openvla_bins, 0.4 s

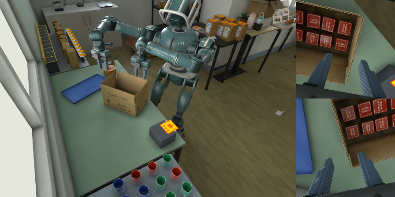R -286 -200 1131, 4 77 63, 88 27 -39, 42. L -48 -141 1080, -7 73 68, 88 37 -30, 46. Base. Camera 880, 1 -75 -66

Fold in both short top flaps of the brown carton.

133 175 164 128 124 125 98 134 177 162 128 122 125 106 128 128 128
